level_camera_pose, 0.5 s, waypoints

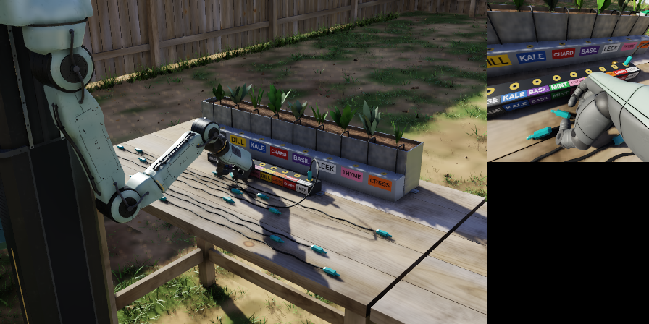R -54 748 1687, -19 88 43, 98 13 16, 17, tips 22 31 129, 23 81 130, 8 52 89, -14 49 80. Base. Camera 760, -1 38 92, 100 3 0
R486687672481588543598513516017t500500500i500500500m500500500r500500500 B500500500

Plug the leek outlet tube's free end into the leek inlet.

R486690673476589540597519515007t500505500i501491500
